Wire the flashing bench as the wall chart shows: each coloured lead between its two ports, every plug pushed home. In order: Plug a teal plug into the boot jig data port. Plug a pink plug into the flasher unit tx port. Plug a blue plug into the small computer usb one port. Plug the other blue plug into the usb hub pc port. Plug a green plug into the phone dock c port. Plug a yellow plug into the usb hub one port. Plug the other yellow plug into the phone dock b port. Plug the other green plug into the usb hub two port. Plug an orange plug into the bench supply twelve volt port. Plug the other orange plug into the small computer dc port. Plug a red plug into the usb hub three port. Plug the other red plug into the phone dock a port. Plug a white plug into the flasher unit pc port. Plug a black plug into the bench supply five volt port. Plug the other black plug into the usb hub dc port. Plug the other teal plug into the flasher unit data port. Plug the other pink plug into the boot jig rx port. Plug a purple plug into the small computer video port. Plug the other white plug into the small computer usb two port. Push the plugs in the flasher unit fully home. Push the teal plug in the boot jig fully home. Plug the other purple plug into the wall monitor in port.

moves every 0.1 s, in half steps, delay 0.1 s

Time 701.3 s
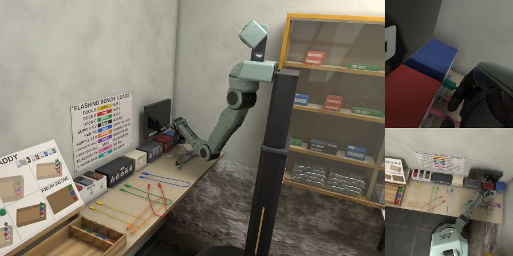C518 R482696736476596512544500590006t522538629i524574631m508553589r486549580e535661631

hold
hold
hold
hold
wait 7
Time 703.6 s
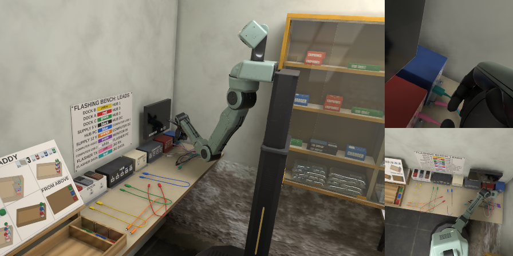C518 R485686732475596512544500590006t522538629i524574631m508553589r486549580e536662630

R463502390501496504500
R461502389501496504500
R461504389501494504500
R461504391501494504500
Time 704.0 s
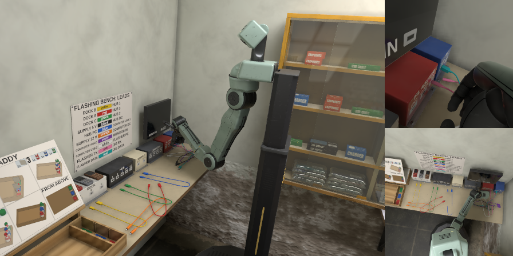C518 R478686709472595513541500591006t522538629i524574631m508553589r486549580e540667617

R462504388501496504500
R461502389500496506500
R461504389500494506500
R461504391499494504500
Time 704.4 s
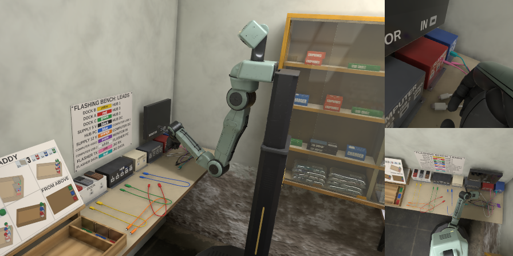C518 R470686684468594514538499592006t522538629i524574631m508553589r486549580e545670604

R463504390499494504500
R461502389499494504500
R461504389499494504500
R461504389500494506500
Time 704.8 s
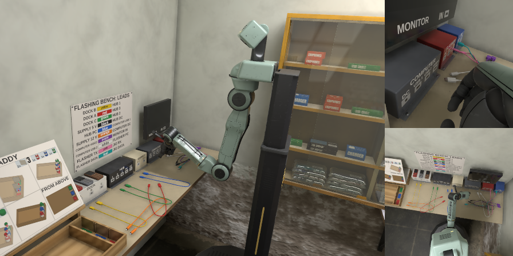C518 R463687660464592514535499594006t522538629i524574631m508553589r486549580e550672597

R461506391500494506500
R462512394499494504500
R471544417499496504500
R480570446499496504500
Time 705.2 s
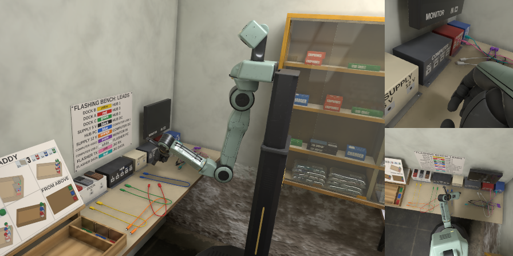C518 R455689637460591514531500595006t522538629i524574631m508553589r486549580e551672593

R492552473499496502500
R500518492
hold
hold
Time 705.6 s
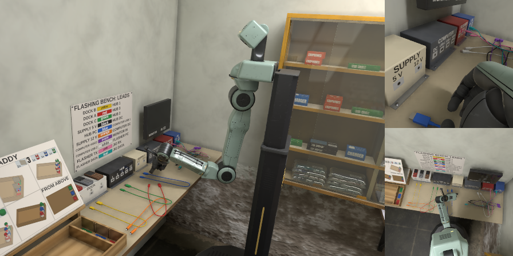C518 R454697632458590513530500595006t522538629i524574631m508553589r486549580e554672593

hold
R481524506500498500500
R466544510
R475544507
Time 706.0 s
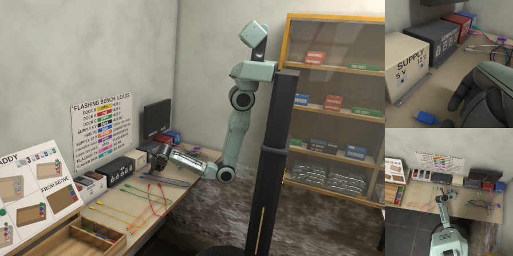C518 R451701633458590512529500596006t522538629i524574631m508553589r486549580e554672593

R492532502
R501516502
hold
hold
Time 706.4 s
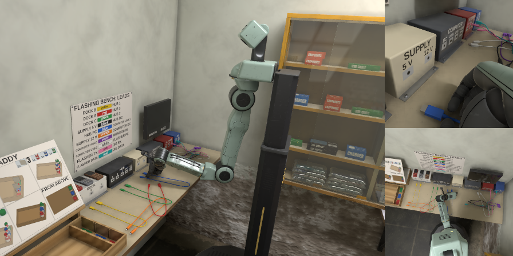C518 R448706633458590512529500596006t523539628i524574630m508553589r486549580e552672593

hold
hold
Rt498499500
Rt499503500i500497500
Rt499504500i500495500
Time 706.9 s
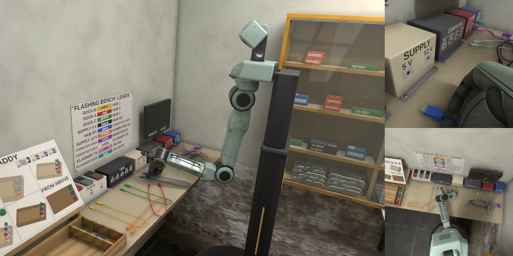C518 R448706633458590512529500596006t523539628i524573630m508553589r486549580e552672593

hold
Rt499503501i500496501
Ri500496501
Rt499502500i500495500
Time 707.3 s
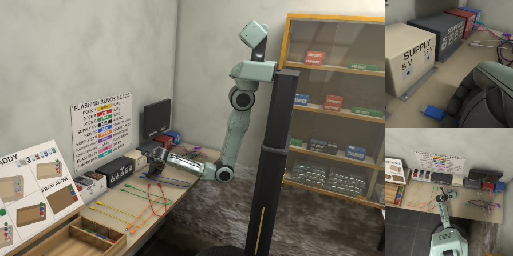C518 R448706633458590512529500596000t523542628i524568631m508553589r486549580e552672593

Rt500503500i501495500
Rt499504500
hold
Rt499499501
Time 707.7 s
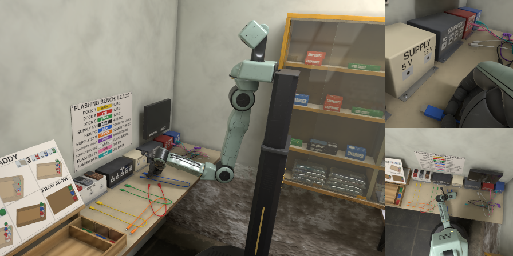C518 R448706633458590512529500596000t523545628i525564631m508553589r486549580e552672593

Rt499501499i500497498m500500499r500500499
Rt500504498i501495497m500500496r500500496
Ri501495497
Rm500500496r500500496
Rm500500496r500500497
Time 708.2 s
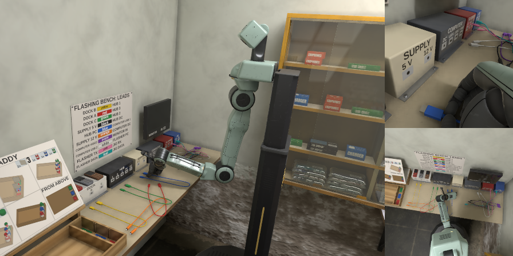C518 R448706633458590512529500596000t523545628i526563630m508553586r486549577e552672593

Rr500500497
Rm500500496r500501497
R502502499
R502494499t499503499i500496498m500500496r500501497
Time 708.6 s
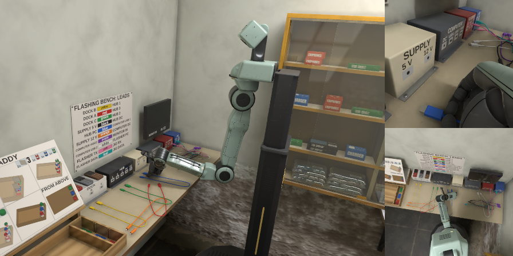C518 R448706633458590512529501596000t523545628i526563630m508553582r486549573e552672593

R500480500m500500497r500501497
R500464500t500502499i500497499m500501498
R508454512i500498499m500500501r500500501
R520448540496504501500m500500503
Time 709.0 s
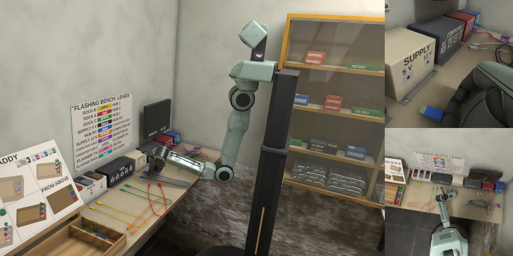C518 R449702633458590512529500596000t522545628i525563631m508553578r486551569e551672593

R535456569494508500500r500499503
R548478590492510500500m500500503
R555494600492512500500
R556500602494512500500
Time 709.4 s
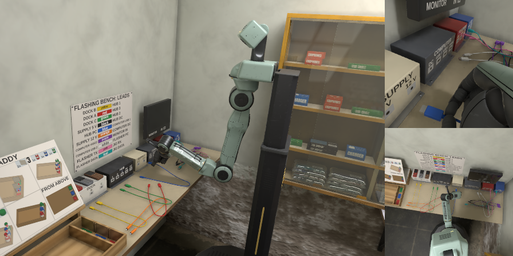C518 R455693647458590510533505594000t522545628i525563631m508553581r486550572e552672595

R556500602494512502500i500497499
R556500602494512502500
R533506590494514500500t500503499m500500499r500500499
R487518569494514500500i501496498m500500498r500501499
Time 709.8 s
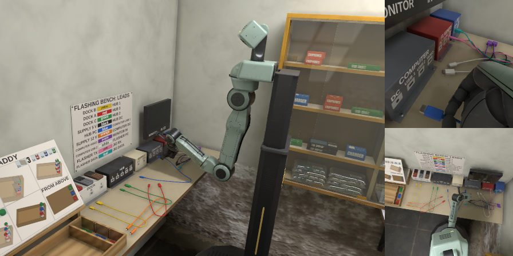C518 R467693670458591508541511591000t522545628i525563631m508553582r486550572e552672598

R457522544494510502500r500501498
R463516524
R482508510
R494502502i500497498
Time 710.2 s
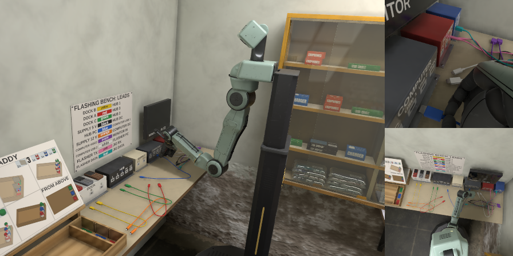C518 R462697680458591506547516587000t522545629i525562631m508553580r486551571e544670604

R498500501t500503499r500500501
Rm500500501r500499502
Rm500500502
hold
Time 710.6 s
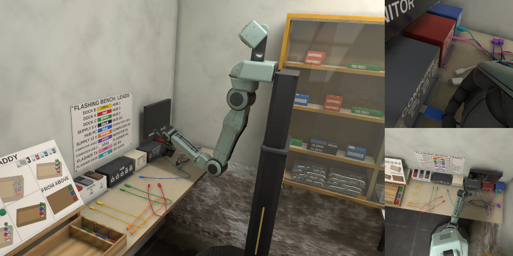C518 R461697681458591507547515587000t522545629i525562631m508553580r486550571e543670605

hold
R496498501505498494500
R492496500507494489500
R492496500506494492500
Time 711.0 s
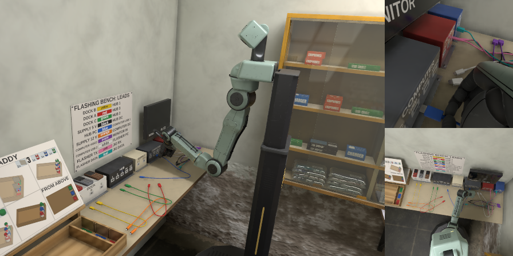C518 R461697681459591508547513587000t522545629i525563631m508553581r486550572e542670605

hold
R494498502
R489498505
R491500505
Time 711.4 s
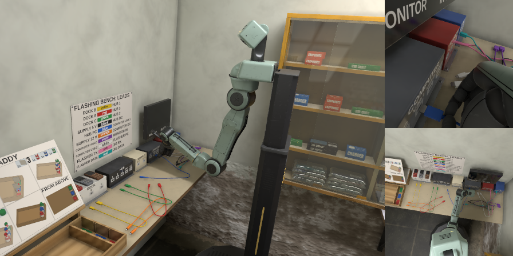C518 R460696681463592509545509589000t522545629i525563631m508553581r486550572e541670605

hold
hold
R498500501
hold
hold
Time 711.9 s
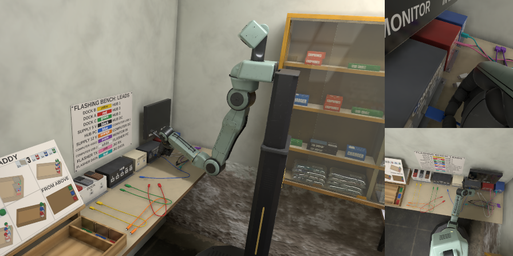C518 R459696682462592509545509589000t521545629i525563631m508553581r486550572e540669605

Rt501504498i501496498m500500499r500500499
R498500501496500501500t501505498i501495498m500500498r500501498
R495500504481500508500t501506497i501494497m500500497r500501497
R494500508472500512500m500500497
R495500506480500510500m500501497r500501498
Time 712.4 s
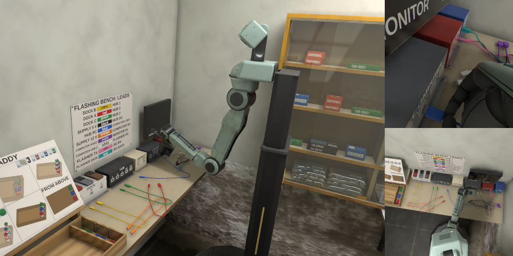C518 R458696682459591501545519588000t521545629i525563631m508553579r486551570e539669607

Rr500501498
hold
hold
R489500505
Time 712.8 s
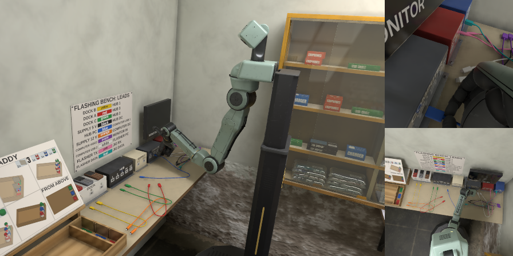C518 R458696682457590496544525586000t521545629i525563631m508554577r486552568e539669609

R481500508t502508496i502492495
R478498509t502510495i502491494m500500499
R476498509
hold
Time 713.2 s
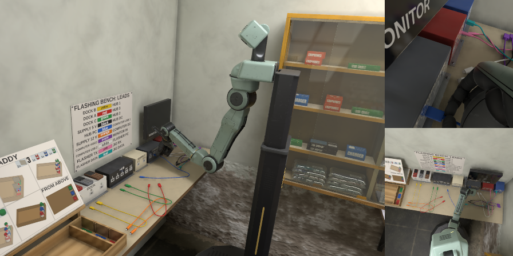C518 R457696682457590496544525586000t521545629i525563631m508554576r486552568e537668610

R479498508
hold
hold
R489500503t502509495i502491495
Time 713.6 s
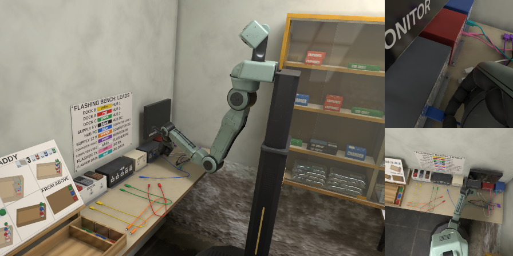C518 R457696682457590496544525586000t521545629i525563631m508554576r486552568e537668610

R496500501t502504497i501497497m500499503r500499503
R498502501t501497499i499506499m500499507r500499506
Rt500494500i498511500m500497510r500496509
Rt500493501i498511501m500499508r500497508
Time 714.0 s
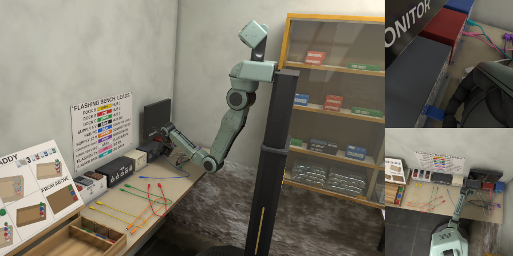C518 R457697682456590496544525586000t522544628i525565629m508552581r486550572e538668609

Ri498509502m500500504r500499506
Rt501497501i500503501m500500503
Rt501499500i500499500m500500503
Rm500501502
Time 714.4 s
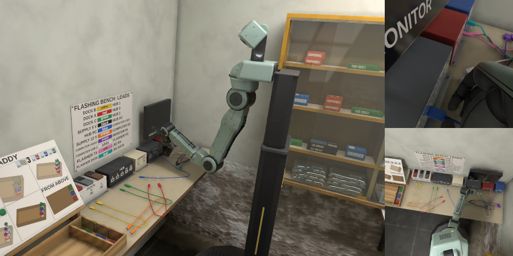C518 R456697682457590496544525586007t522538629i524576631m508551588r486548579e538668610

R502498499t500501500m500501501
hold
hold
hold
hold
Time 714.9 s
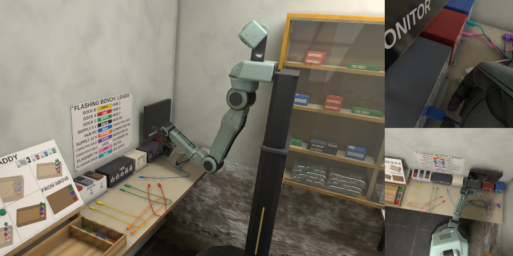C518 R457696682457590496544525586005t522539629i524574631m508552589r486548579e538668610

hold
hold
hold
hold
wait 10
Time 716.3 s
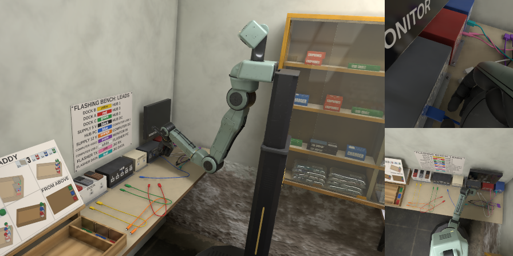C518 R457696682457590496544525586005t522539629i524574631m508552589r486548579e538668610

hold
hold
hold
hold
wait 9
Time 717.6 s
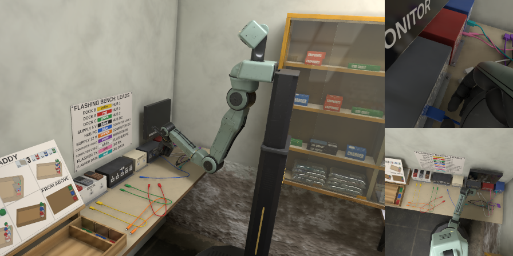C518 R457696682457590496544525586005t522539629i524574631m508552589r486548579e538668610

hold
hold
hold
hold
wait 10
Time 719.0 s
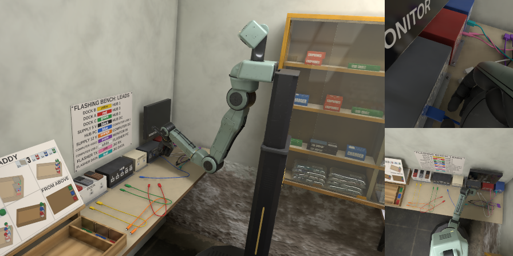C518 R457696682457590496544525586005t522539629i524574631m508552589r486548579e538668610

hold
hold
hold
hold
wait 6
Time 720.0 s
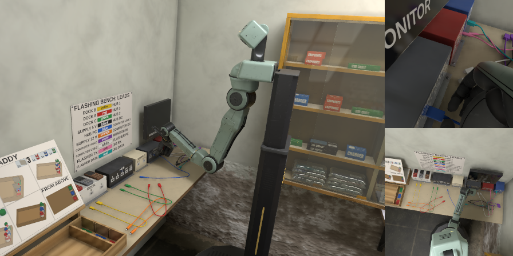C518 R457696682457590496544525586005t522539629i524574631m508552589r486548579e538668610

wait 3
R502486499
R508470498
R519456492
R527444486
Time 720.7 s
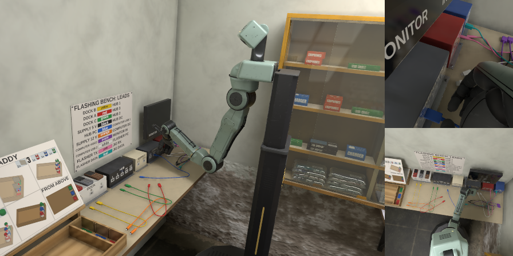C518 R458692682456590496544525586005t522539629i524574631m508552589r486548579e537668610

R520432490
R507428496
R500452500
R498484501
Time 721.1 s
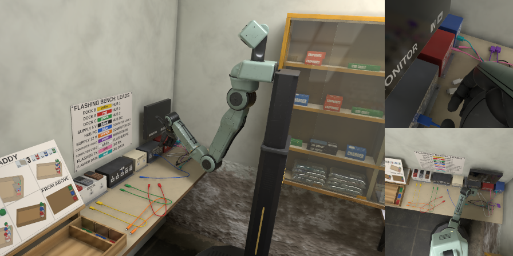C518 R461678680456590497544525586005t522539629i524574631m508552589r486548579e536667611

hold
hold
hold
B493500500
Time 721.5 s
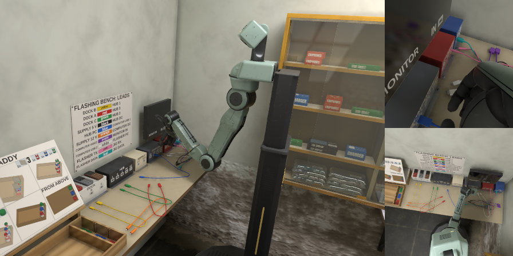C518 R461677680457590496544525586005t522539629i524574631m508552589r486548579e534667612

B479500500
B466500500
B458500500
B457500501
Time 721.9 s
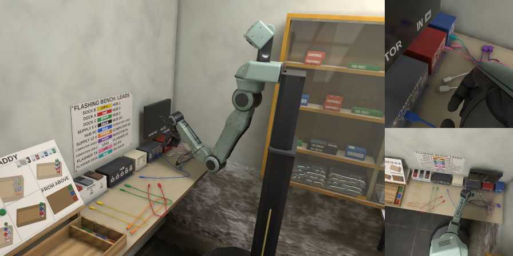C518 R471677676457590496544525586005t522539629i524574631m508552589r486548579e542667609

B462500501
B473500500
B487500500
hold
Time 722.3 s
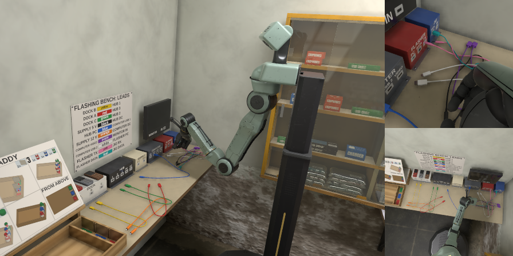C518 R485677671456590496544525586005t522539629i524574631m508552589r486548579e557667603

hold
hold
hold
hold
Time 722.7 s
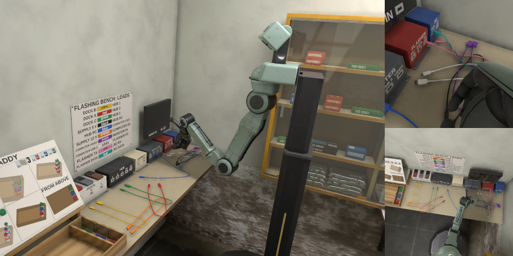C518 R484677671457590496544525586005t522539629i524574631m508552589r486548579e558667603

hold
hold
R468512462506492498500
R439522420512482498500
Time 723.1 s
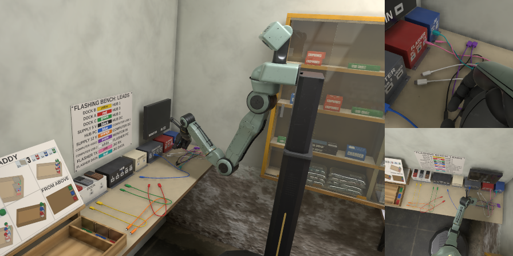C518 R483677670457590496543525587005t522539629i524574631m508552589r486548579e558667603

R427526403514478498500
R426526405515478500500
R427526409513478500500
R429526409513480500500
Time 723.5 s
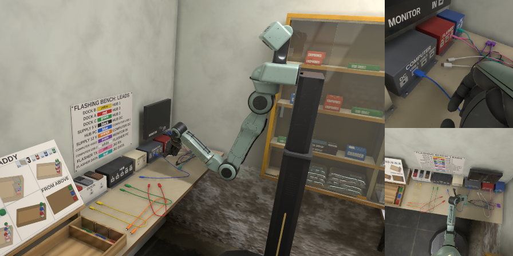C518 R468683649458591499529514595005t522539629i524574631m508552589r486549579e558668594

R429526409513478502500
R429530409513478502500
R442550423511478503500
R456566444511480503500
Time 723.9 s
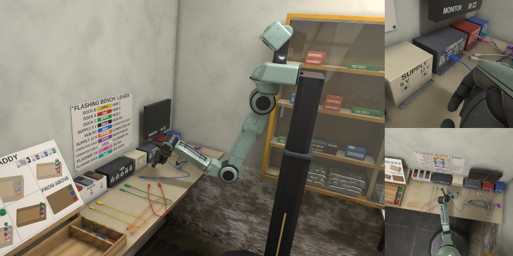C518 R453690629458591502513504599005t522539629i524574631m508552589r486548579e557668587

R479548473507488502500
R493516492
R500500500499498502500
hold
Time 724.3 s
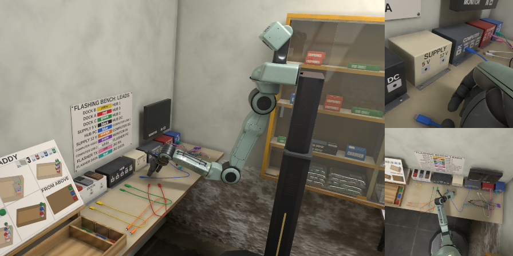C518 R449698623457590503506500600005t522539629i524574631m508552589r486548579e559669585

hold
hold
hold
hold
R482522501
